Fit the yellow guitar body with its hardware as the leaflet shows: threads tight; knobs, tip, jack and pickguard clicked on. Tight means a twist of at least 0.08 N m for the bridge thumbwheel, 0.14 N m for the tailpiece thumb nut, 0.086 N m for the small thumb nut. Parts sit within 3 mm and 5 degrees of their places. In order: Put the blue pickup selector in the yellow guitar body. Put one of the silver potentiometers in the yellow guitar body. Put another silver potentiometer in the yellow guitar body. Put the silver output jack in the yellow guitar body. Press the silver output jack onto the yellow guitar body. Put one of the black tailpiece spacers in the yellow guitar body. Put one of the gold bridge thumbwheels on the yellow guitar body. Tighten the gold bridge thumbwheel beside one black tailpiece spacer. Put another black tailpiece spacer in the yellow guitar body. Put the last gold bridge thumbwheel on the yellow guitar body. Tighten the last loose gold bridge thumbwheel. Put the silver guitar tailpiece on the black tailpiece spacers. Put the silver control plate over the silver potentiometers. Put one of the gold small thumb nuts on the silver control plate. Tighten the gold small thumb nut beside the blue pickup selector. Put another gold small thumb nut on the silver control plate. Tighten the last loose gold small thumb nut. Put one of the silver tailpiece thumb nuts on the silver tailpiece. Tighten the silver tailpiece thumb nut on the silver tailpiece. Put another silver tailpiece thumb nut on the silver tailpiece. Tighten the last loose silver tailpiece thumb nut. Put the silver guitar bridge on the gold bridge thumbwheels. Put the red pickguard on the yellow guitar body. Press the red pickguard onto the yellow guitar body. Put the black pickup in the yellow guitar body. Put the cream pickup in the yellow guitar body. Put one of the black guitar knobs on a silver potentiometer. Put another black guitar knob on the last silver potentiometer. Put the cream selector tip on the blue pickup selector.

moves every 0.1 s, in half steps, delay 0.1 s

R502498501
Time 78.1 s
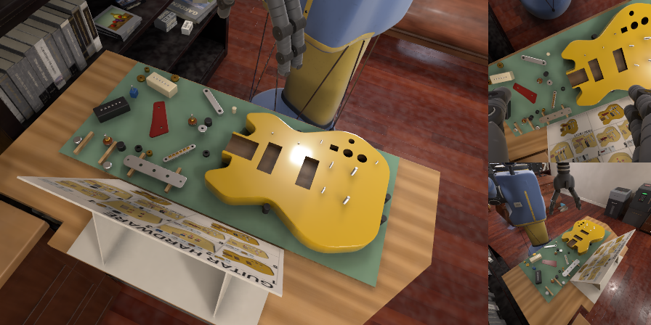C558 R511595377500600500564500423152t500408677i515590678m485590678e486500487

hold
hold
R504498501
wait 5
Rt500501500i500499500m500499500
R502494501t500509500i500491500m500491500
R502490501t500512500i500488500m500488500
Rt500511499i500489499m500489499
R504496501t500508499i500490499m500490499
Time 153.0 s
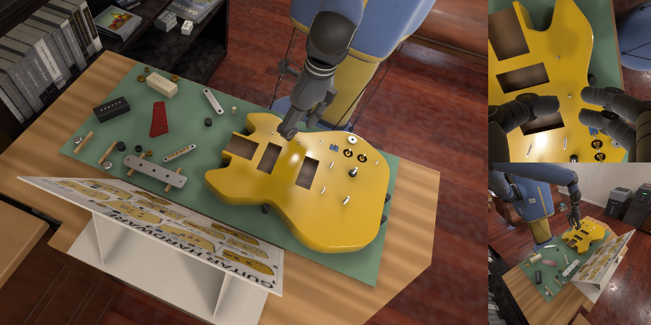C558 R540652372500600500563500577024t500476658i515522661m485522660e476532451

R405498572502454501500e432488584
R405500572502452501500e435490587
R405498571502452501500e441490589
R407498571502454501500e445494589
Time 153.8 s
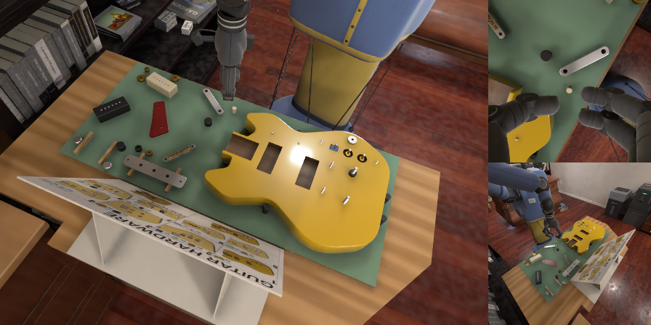C558 R498652402501600500499500600024t500476658i515522661m485522660e450527490

R406498573501454503500e462506595
R405496572501452503500e464508597
R405500571499452502500
R410514568502452501500e448550588
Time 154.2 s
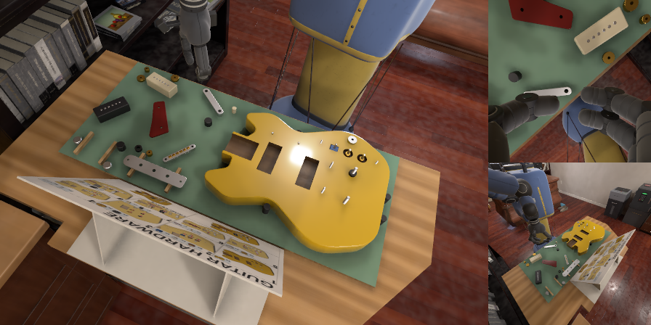C558 R480652416501600500469500595024t500476658i515522661m485522660e441528512

R418532564502454501500
R445562542501464503500
R476580521501476503500
R495572507501488503500e473556486
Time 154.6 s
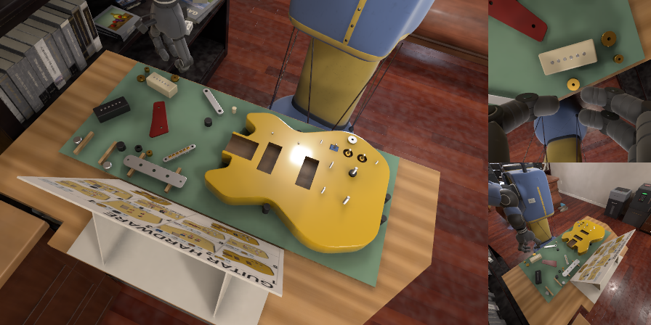C558 R463662429501600500439501579024t500476658i515522661m485522660e432538527

R502546501e472558494
R502520501e481542500
hold
hold
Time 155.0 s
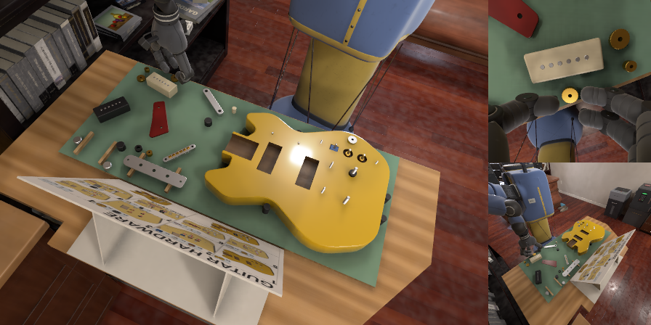C558 R462671429501600500437500577024t500476658i515522661m485522660e427548525

hold
hold
hold
hold
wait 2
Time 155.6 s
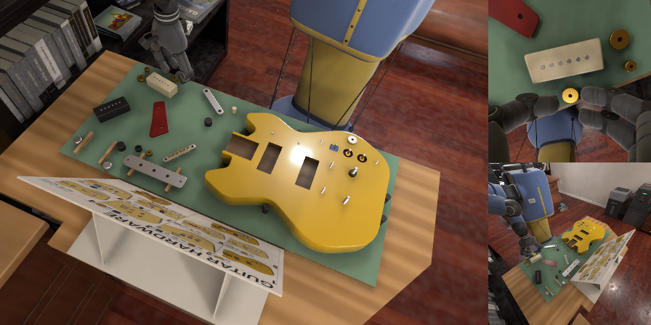C558 R462671429500600500437500577024t500476658i515522661m485522660e427548525

R503508499
R501518498
R501522498
R501518498
hold
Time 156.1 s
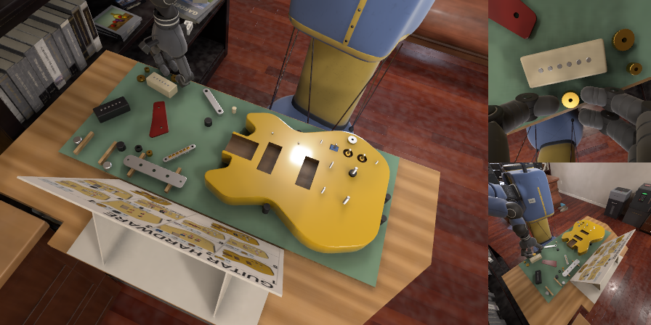C558 R462674429500600500437500577024t500476658i515522661m485522660e427549524

R504500501
hold
hold
R502498501500498500500t500504500i500495499m500496500
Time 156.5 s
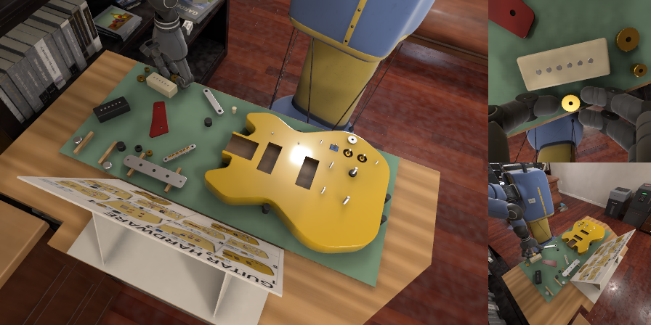C558 R462676429500600500437500577024t500476658i515522661m485522660e426550523

Rt500505500m500495500
Ri500495499m500495500
Rt500503500i500495500m500495500
Rt500503500i500495500m500495500
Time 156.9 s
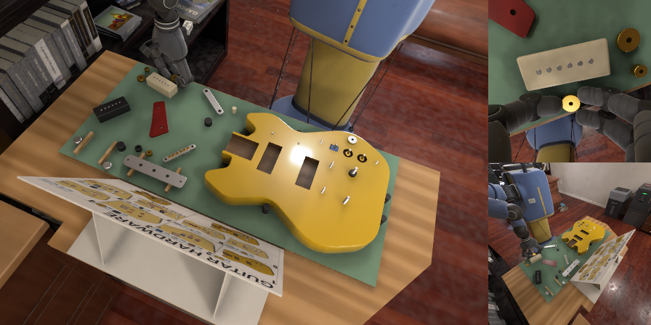C558 R462676429500600500436500577015t500480658i515518660m485518660e426550523

Rt500498500i500499500m500495500
R502498501t500500499m500499499
Rt500503498i500498498m500498498
Ri500497498
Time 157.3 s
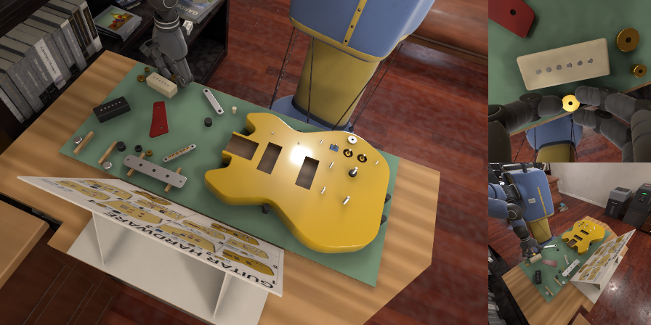C558 R462676429500600500436500577013t500480658i515515660m485515660e426550523

Ri500498499
R502494501
R502490501i500497499
R503484499t500504499i500496499m500497499
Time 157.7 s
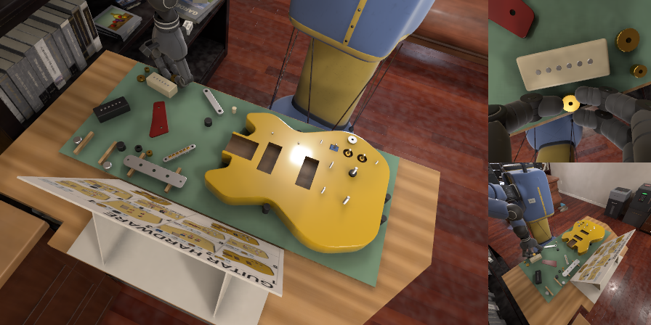C558 R462676429500600500436500577012t500481658i515516660m485515660e426550524

R504480499
R504476501
R504474501
R502482501
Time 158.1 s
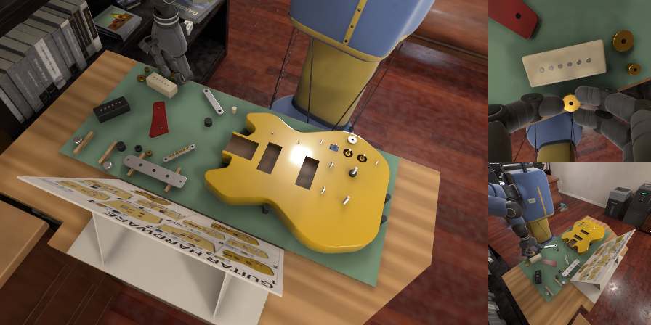C558 R462673429500600500436500577011t500482658i515516661m485515660e427549525

hold
R502496501m500496498
Ri500495497
hold
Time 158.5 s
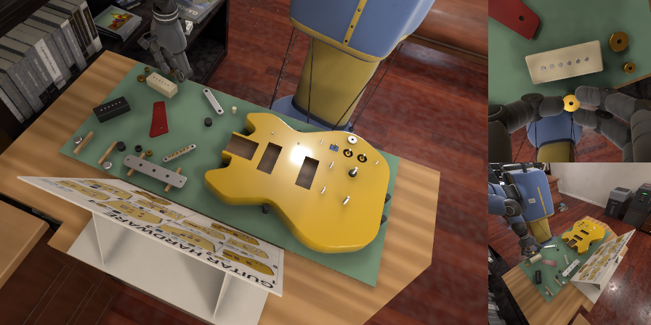C558 R462671429501600500436500577011t500482658i515516661m485515660e427548525

hold
R504470499e506484506
R508442494e512470508
R531422479t500504498m500495497e520460490
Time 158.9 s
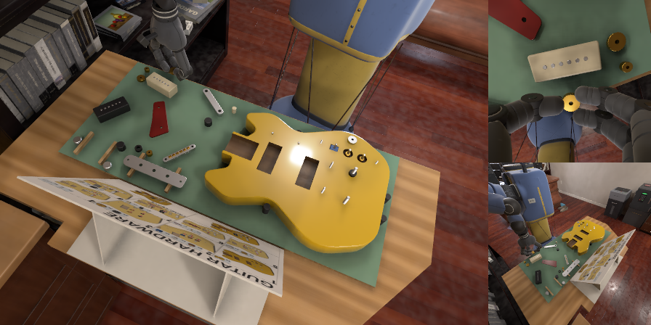C558 R462667429500600500436500577011t500482658i515515660m485515660e428547526

R554422462499498502500e528456463
R578444441501496503500t500505498i500494497e533458429
R593470429502494501500e538468405
R601490425502494501500e539480395
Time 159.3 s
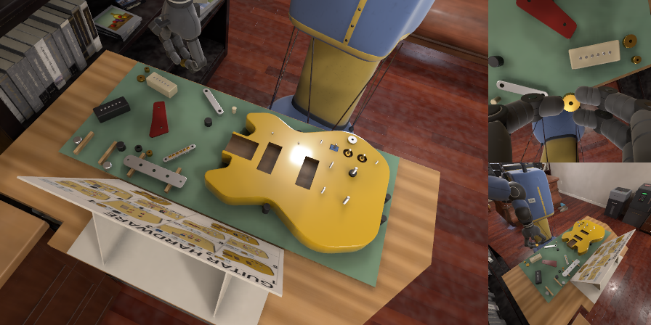C558 R474654420499600500435499576011t500482658i515515660m485515660e434537518

R602496426500494500500e541486396
R602498426e543490396
R601496425499496502500e547492398
R603496424497494501500e553496398
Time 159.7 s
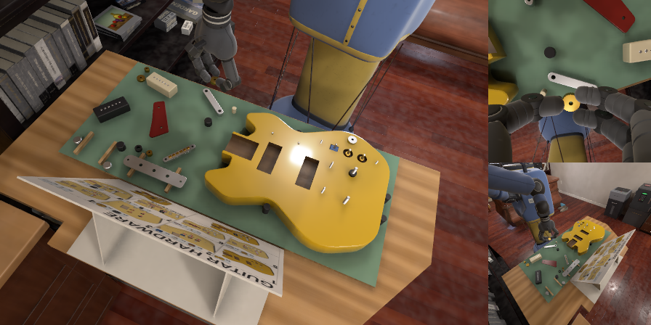C558 R495653404498600501432498573011t500482658i515515660m485515660e443532495

R601500425e555498403
R600498427500496500500
R601498425500496500500
R601498423500494500500
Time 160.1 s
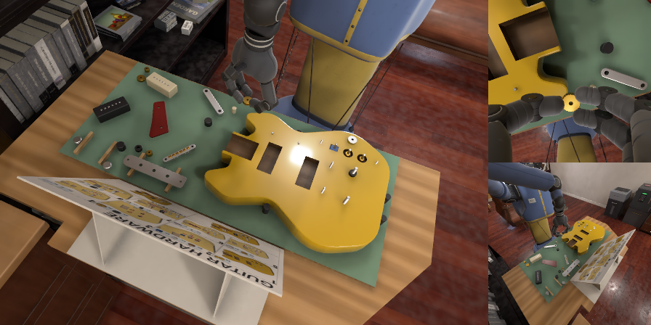C558 R516653388497600502430497571011t500482658i515515660m485515660e457530473

R599496424e572504415
R601496425497496501500e580502418
R602498426497494501500e582506418
R602498426e585510422
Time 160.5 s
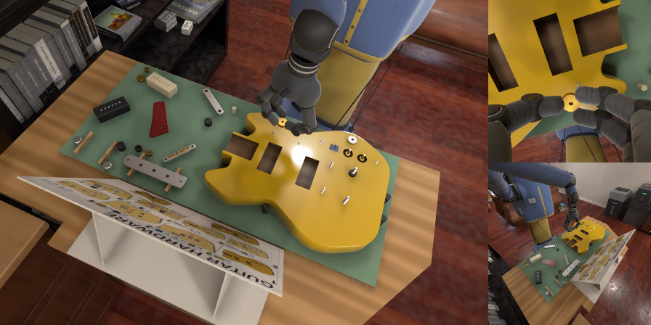C558 R536653371496600502427496569011t500482658i515515660m485515660e473530454

R598498426497496501500
R595502429497496501500
R586504437500496500500
R560510455500496500500
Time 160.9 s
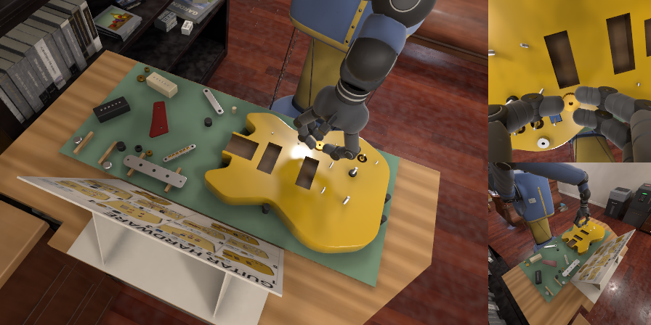C558 R556654356496600502425496566011t500482658i515515660m485515660e493532438

R536514475
R516510491
hold
hold
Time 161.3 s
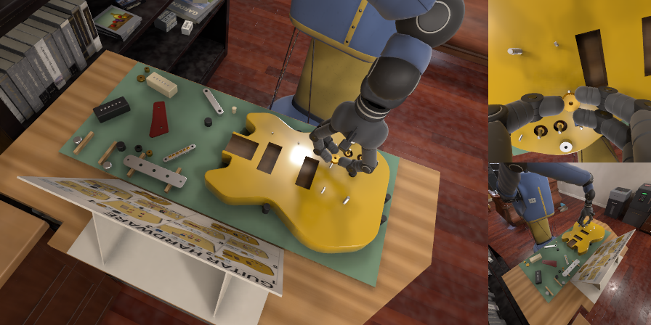C558 R563657351496600502424495565011t500482658i515515660m485515660e501535431

R502498501
hold
R504502501
R502506501
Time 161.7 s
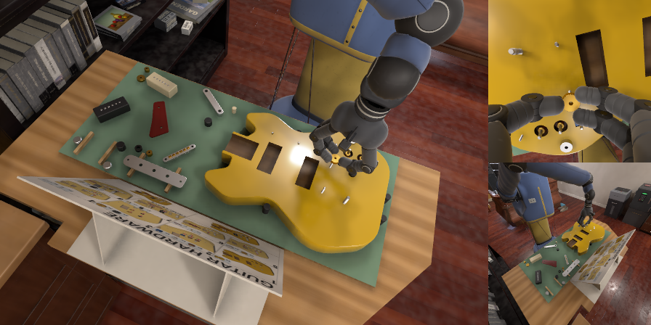C558 R563657351496600501424496565011t500482658i515515660m485515660e501535431

R502508501
R502506501
R502504501
R502504501
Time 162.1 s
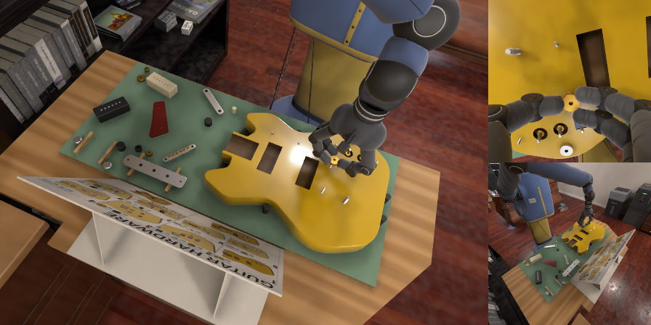C558 R563658351496600501424496565011t500482658i515515660m485515660e501536431

R504506501i500493496
R504508501
R502510501
R502510501
